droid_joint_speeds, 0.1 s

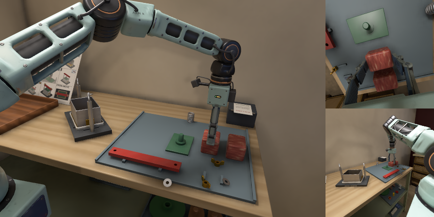R joints 21 60 -48 63 43 73 31, 486 -442 75, 0 0 -100, 99 -12 0, 77. Torso joints 361. Base. Camera -173 -371 440, 90 15 -40, 18 -98 5

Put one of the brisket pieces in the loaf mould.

[-0.04, -0.14, -0.05, -0.03, -0.07, 0.14, 0.05, 0.46, 0.000, 0.000, 0.000, 0.00]
